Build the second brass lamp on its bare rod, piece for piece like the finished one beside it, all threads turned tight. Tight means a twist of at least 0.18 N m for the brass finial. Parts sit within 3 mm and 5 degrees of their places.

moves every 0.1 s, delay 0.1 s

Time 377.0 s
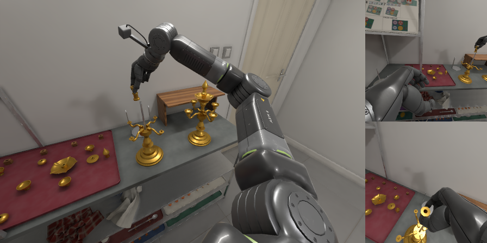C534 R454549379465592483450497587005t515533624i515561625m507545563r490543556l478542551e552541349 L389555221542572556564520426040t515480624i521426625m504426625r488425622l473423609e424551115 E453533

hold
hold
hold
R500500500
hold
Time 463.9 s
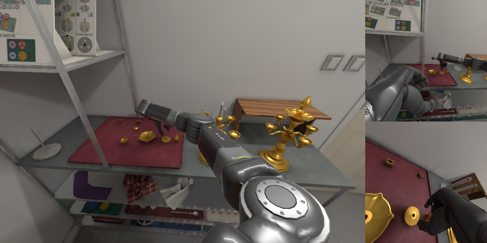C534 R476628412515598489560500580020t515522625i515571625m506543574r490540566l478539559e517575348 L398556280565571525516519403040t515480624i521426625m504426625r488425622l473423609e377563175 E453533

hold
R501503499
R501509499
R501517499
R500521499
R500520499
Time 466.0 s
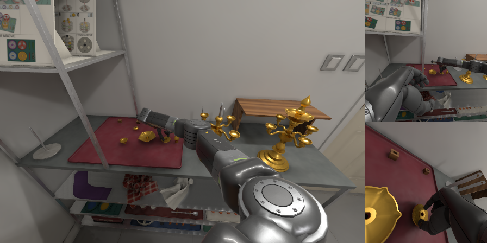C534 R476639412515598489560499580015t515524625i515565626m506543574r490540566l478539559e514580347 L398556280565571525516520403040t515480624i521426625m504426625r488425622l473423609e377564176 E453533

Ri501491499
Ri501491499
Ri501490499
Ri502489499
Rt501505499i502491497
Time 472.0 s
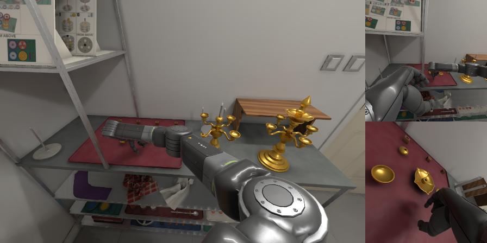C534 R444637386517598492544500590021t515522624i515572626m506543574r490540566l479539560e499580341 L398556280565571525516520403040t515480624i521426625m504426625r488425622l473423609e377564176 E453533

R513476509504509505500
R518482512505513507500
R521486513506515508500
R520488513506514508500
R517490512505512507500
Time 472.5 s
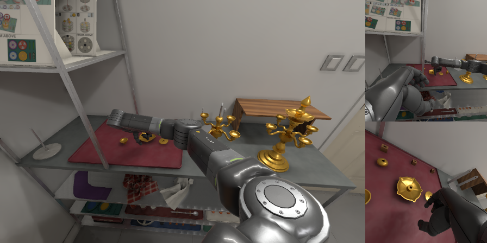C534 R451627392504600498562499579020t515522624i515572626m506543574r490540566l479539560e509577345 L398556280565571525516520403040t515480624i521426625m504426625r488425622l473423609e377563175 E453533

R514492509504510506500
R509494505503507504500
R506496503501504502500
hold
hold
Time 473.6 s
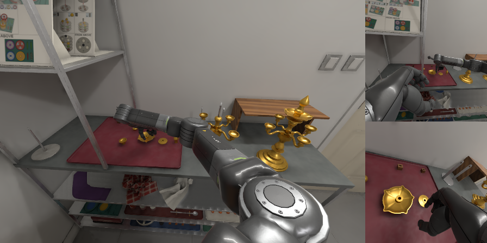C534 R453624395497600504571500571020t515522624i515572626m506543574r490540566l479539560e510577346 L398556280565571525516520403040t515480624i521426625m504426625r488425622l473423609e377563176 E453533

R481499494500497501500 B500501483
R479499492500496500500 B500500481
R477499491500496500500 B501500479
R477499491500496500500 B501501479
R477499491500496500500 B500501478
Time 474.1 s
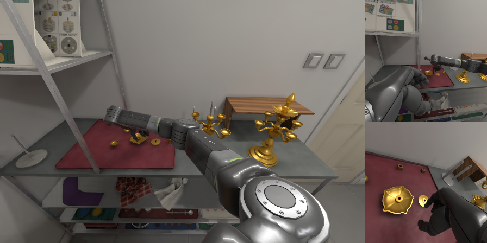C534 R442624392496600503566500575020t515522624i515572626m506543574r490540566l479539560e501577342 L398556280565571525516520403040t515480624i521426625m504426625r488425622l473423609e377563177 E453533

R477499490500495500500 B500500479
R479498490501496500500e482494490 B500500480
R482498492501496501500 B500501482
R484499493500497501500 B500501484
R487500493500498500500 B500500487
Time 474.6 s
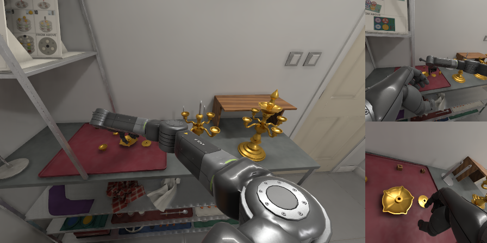C534 R430624387496600503560500580020t515522624i515572626m506543574r490540566l479539560e491575337 L398556280565571525516520403040t515480624i521426625m504426625r488425622l473423609e377563176 E453533

R490499495500498500500 B500500490
R496498497 B500500494
R499498498
hold
hold
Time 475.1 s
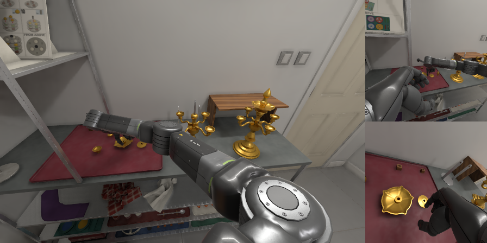C534 R426624385496600503558500581020t515522624i515572626m506543574r490540566l479539560e488574335 L398556280565571525516520403040t515480624i521426625m504426625r488425622l473423609e377564175 E453533

hold
Rt500499500i500502500
Rt500492501i500510501
Rt500480502i500520501
Rt500471500i500529498
Rt501476498i501523497
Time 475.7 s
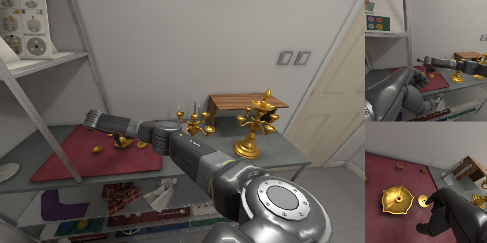C534 R426624385496600503559500581050t515503626i515593627m506543574r490540566l479539560e488574336 L398556280565571525516520403040t515480624i521426625m504426625r488425622l473423609e377564175 E453533

Rt500484497
Rt500493498i500504499
hold
hold
R502499501501501501500t500506501i500494501
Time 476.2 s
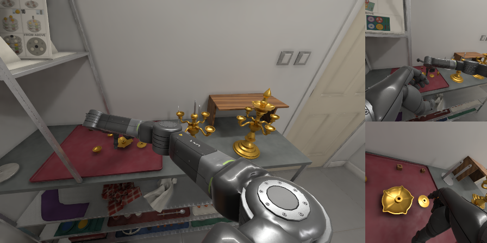C534 R426624385496600503559500581071t515488623i515605624m506543574r490540566l479539560e488574336 L398556280565571525516520403040t515480624i521426625m504426625r488425622l473423609e377564176 E453533

R504498502502501502500t500511501i500489501
R508498505504503505500t500513501i500485499
R512498508507505507500t500511498i500488494
R516500512509507509500t500508496i500493495
R518502514511508511500t500505495
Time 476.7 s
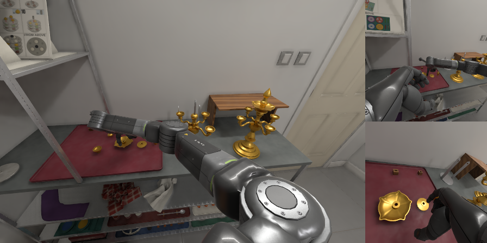C534 R430623389487598514564498577045t515505623i515586620m506543574r490540566l479539560e496577340 L398556280565571525516520403040t515480624i521426625m504426625r488425622l473423609e377564176 E453533

R518504514512509513500t500503501i500498501
R517505513511509513500t500504502i500495499m500500497r500500497l500500498
R517507513511509513500t501500498i500500499m500501500r500499500l500501500
R516509513511509512500t500499496m500500501r500500501l500500501
R513509510510507509500t498497497l500500501
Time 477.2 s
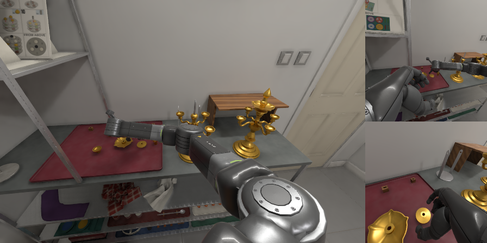C534 R438627397470588537576499564041t516508620i515585619m506544574r490540566l479539559e509584343 L398556280565571525516520403040t515480624i521426625m504426625r488425622l473423609e377564175 E453533

R510507507508505507500t499499498
R507504504505503505500t500500499
R504501502502502503500e503499501
hold
hold
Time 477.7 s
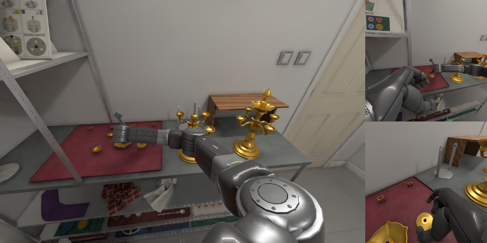C534 R440629400465582546580500560042t515507618i515586619m506543575r490540566l478539560e513586344 L398556280565571525516520403040t515480624i521426625m504426625r488425622l473423609e377564176 E453533

hold
R501503500
R500508500
R500515500
R500520500
R501522500
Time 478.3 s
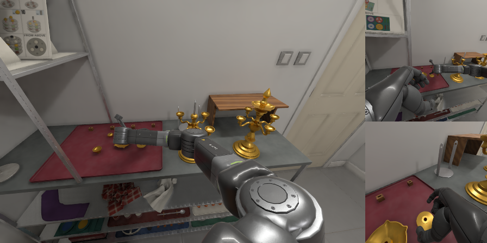C534 R440634400466582546580500560042t515507618i515586619m506543575r490540566l478539560e512589343 L398556280565571525516520403040t515480624i521426625m504426625r488425622l473423609e377564176 E453533

R501521500
R501518499
R501514499t500502497i500497496
R500508500t500505492i500495492
R500504501t500505492
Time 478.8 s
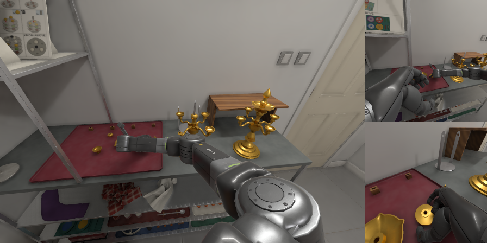C534 R440644400466582546580500560040t515509616i515584617m506543575r490540566l478539560e510593340 L398556280565571525516520403040t515480624i521426625m504426625r488425622l473423609e377564176 E453533

R500502501t501505493i501496493
R500501501t501505495i501495495
R500501501t501504497i500500501
R500501501t500503500i500497501
Rt499504500i500494500m500500498r500500498l501500498
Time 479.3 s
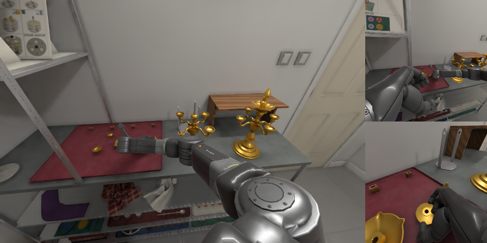C534 R440645401466582546580500560031t516516607i516580610m506543575r490540566l478539560e509593340 L398556280565571525516520403040t515480624i521426625m504426625r488425622l473423609e377564176 E453533

Rt499505500i501492497m500500497r500500497
R500501500500500500500t500506499m500500497r500500497l501500497
Rt500507499i501493498m500500497r500500497
Rt500508499i501492498m500500497l500501498
hold
Rt500509498i501491497m500500498r500501498l500501498
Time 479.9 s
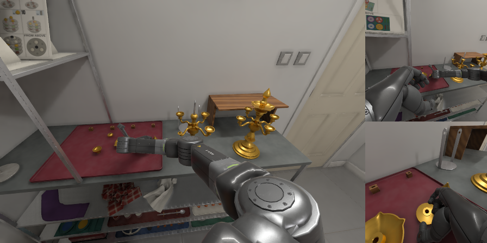C534 R439645402466582546580500560030t516516608i516579608m506543568r490541561l479540555e509593340 L398556280565571525516520403040t515480624i521426625m504426625r488425622l473423609e377564176 E453533

hold
R501499500t501510498i502489497m500501498r500501498
R501494500
R501487500t501511498i502487497l500500499e502493505
R501478500500499500500e505489507
R502470500500497500500t501513497i502487496m500500499r500501499e509489508
R502459500500493500500e515484511
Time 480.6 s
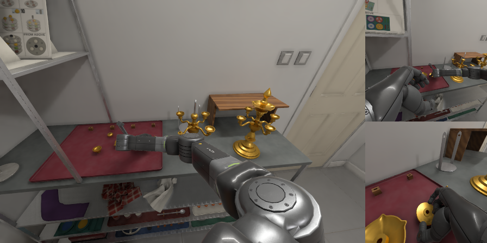C534 R440639401465582545579500561031t516516608i516578609m506544567r490541560l478540554e512589342 L398556280565571525516519403040t515480624i521426625m504426625r488425622l473423609e377563175 E453533

R502453500500490500500t501515496i502486495m500500499r500501499l500501499e518480513
R501453500500490500500e516480511
R501460500500492500500t500516496i502484495m500500499r500500499e512484508
R501470500500494500500e509488506
R501477500500495500500t501517495i503483494m500500498r499500498l500500499e507490505
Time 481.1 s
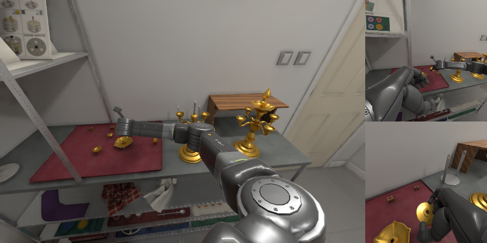C534 R440618401459582540569500572030t516516608i516579609m506544565r490542558l478541553e519581347 L398556280565571525516520403040t515480624i521426625m504426625r488425622l473423609e377564175 E453533

R501470500500494500500
R501459500500492501500t501518495i503482494
R502450500500490501500
R504446500500488500500
R511446499500487500500e520476506
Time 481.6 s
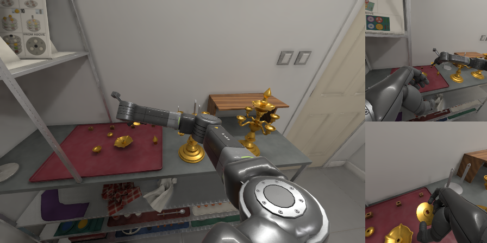C534 R440598401453582533558500582030t516516608i516579609m506544564r489542557l478541552e525572350 L398556280565571525516520403040t515480624i521426625m504426625r488425622l473423609e377563175 E453533

R519451497499487500500e528478505
R533458495500487500500e542484503
R543468492500487500500e552490500
R549475491500487501500e556491496
R552478491499488500500e559491491
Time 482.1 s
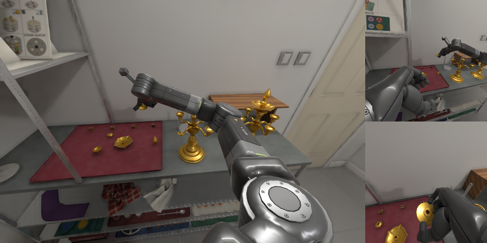C534 R455576398447582521537500593030t516516608i516579609m506544564r489542557l478541552e548564351 L398556280565571525516519403040t515480624i521426625m504426625r488425622l473423609e377564175 E453533

R551479491499488500500
R550479490500488500500
R550478490500488500500
R550476490499488500500
R549477490499488500500
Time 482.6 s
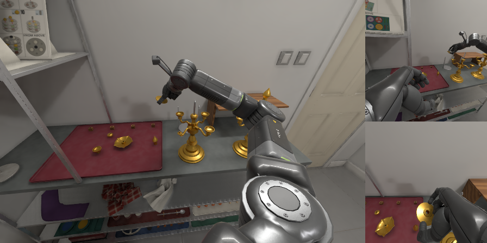C534 R481566393443582509516500599030t516516608i516579609m506544564r489542557l478541552e576559341 L398556280565571525516519403040t515480624i521426625m504426625r488425622l473423609e377564176 E453533

R546481490500489500500
R541488491500490500500
R535495492500492500500
R533501493499493500500
R531504494499493500500
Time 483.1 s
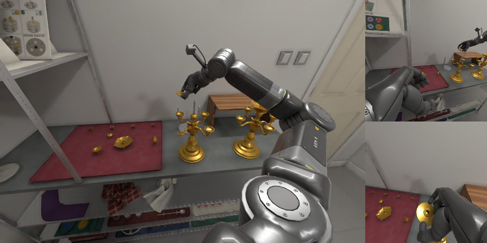C534 R503560388443582498498501600030t516516608i516579609m506544564r489542557l478541552e594554326 L398556280565571525516520403040t515480624i521426625m504426625r488425622l473423609e376564176 E453533

R526503495500494500500e519497478
R518501496500496500500e512499485
R508500497500498500500e506502493
R501500499e502502498
hold
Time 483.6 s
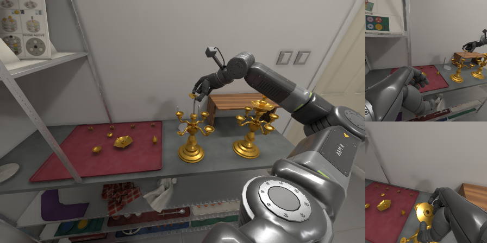C534 R513561386442582494490501600030t516516608i516579609m506544564r489542557l478541552e599553319 L398556280565571525516520403040t515480624i521426625m504426625r488425622l473423609e376564176 E453533

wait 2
R500498499
hold
R499499499500500499500
R499499499
R499499499500500499500
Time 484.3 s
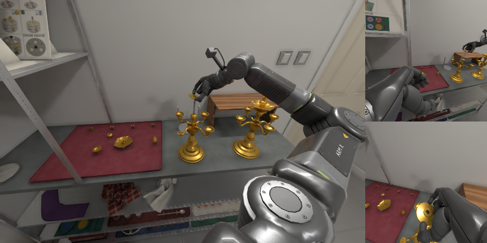C534 R513561386443582493490501600030t516516608i516579609m506544564r489542557l478541552e599553319 L398556280565571525516520403040t515480624i521426625m504426625r488425622l473423609e376564176 E453533

R499498499500500497500
R499499499500500496500
R499499499500500494500
R499499498500500491500
R499499498500500490500
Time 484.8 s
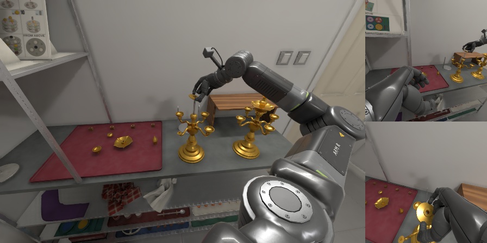C534 R513562386449586493490502600030t516516608i516579609m506544564r489542557l478541552e597554323 L398556280565571525516520403040t515480624i521426625m504426625r488425622l473423609e376564176 E453533

R499500499499500490500
R499501499499500491500
R499502499500500494500
R499504498500500496500
R500505498
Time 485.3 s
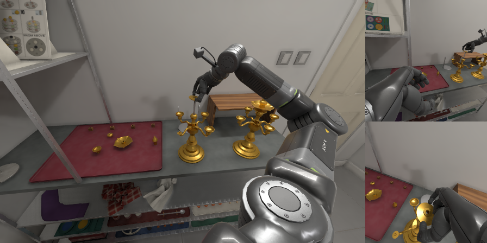C534 R514563386462592493491504599030t516516608i516579609m506544564r489542557l478541552e593554327 L398556280565571525516519403040t515480624i521426625m504426625r488425622l473423609e377564176 E453533

R499503499
hold
R500499499
hold
hold
hold
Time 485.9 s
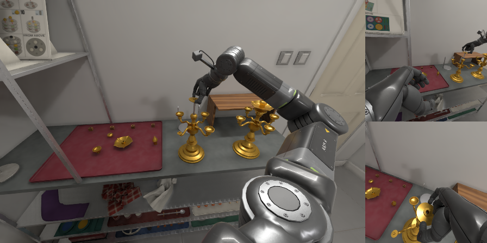C534 R514565386463593492491505599030t516516608i516579609m506544564r489542557l478541552e593554327 L398556280565571525516519403040t515480624i521426625m504426625r488425622l473423609e376564176 E453533

hold
R499499499
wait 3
R499504498
R499511498
R499522499
R499529499
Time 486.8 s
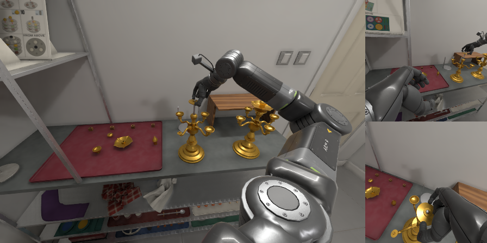C534 R513570386463593492491505599030t515516608i516579609m506544564r489542557l478541552e595554325 L398556280565571525516519403040t515480624i521426625m504426625r488425622l473423609e376564176 E453533

R500528499
R500522498
R500516499
R499510499t501514496i502485496m500501499r500501499l500500499
Rt500505499i500495499m500500499r500500499l500500499
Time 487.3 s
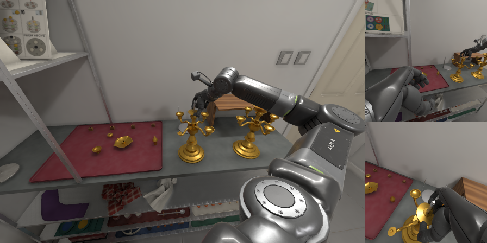C534 R513581386463593492491505599030t515516608i516579609m506545563r489542556l478541552e598552322 L398556280565571525516519403040t515480624i521426625m504426625r488425622l473423609e376564176 E453533

R500501499t500499501i500500501m500499500r500499500l500500501
Rt500498502i500501503m500499501r500500501l500500501
R500501499500500500500t500498504i500502504
Rt499498504i500503505
Rt498495508i500502507m500500502r500499501l501500501
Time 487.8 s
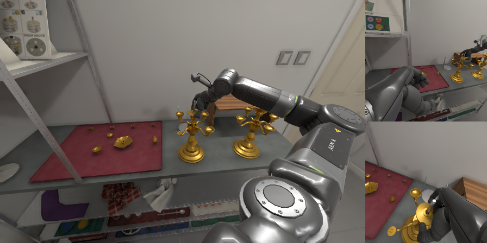C534 R513582386463593493491504599035t515513612i515582613m506544564r490542557l477541552e598552321 L398556280565571525516520403040t515480624i521426625m504426625r488425622l473423609e376564176 E453533

Rt498495507i500502507m500500505r500500503
Rt500496505i499503505m500500506r500500504l501498503
Rt501499501i500502502m500500506r500499504l500499503
Rt502499500i500501500m500500505r500499503
Rm500500504r500500502l500500502
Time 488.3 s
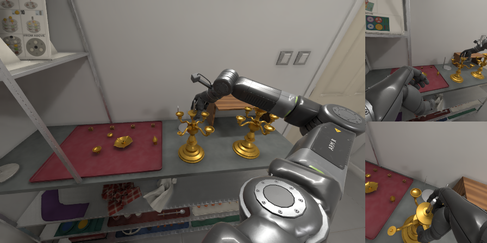C534 R513582386463593492491504599041t515508619i515586620m506544572r490541562l478540555e598552321 L398556280565571525516520403040t515480624i521426625m504426625r488425622l473423609e376564176 E453533

Rt500499500r500500502
Rr500500502l501500502
Rr500500502
R500498499r500500502l501500502
R503496499
R508492500r500499501
R517487501l500499501
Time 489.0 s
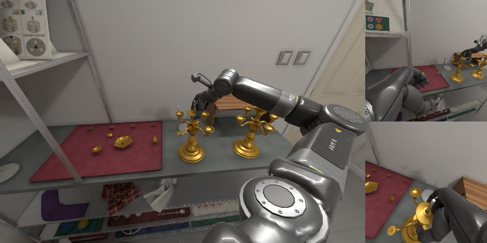C534 R514581386463593493491504599042t515507619i515586620m506544574r490541566l479540559e599552320 L398556280565571525516519403040t515480624i521426625m504426625r488425622l473423609e376564176 E453533

R523482500
R523481494
R520483486500499499500
R515485473500499498500
R509487463501500497500e513499478
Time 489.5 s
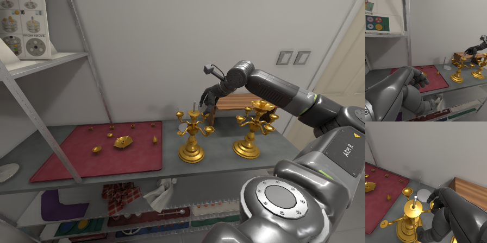C534 R525573382464593492490504599042t515507619i515586620m506544574r490540566l478539560e604550311 L398556280565571525516520403040t515480624i521426625m504426625r488425622l473423609e376564176 E453533

R498490461501500496500
R485492466501499496500
R467495474500499496500
R454498482500499496500
R446501490501499496500
